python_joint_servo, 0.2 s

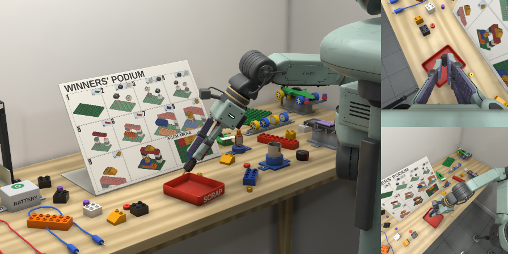R joints 63 101 -63 138 -74 64 20, 578 175 109, 28 52 -80, 88 -47 0, 10. Torso joints 532. Camera -504 1018 617, 76 -57 -31, -61 -79 -3
arm.servo_j([1.093, 1.771, -1.108, 2.401, -1.299, 1.116, 0.348])
arm.gripper.move(0.010)
torso.move(0.532)

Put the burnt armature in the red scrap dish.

arm.servo_j([1.095, 1.757, -1.136, 2.419, -1.331, 1.092, 0.355])
arm.gripper.move(0.000)
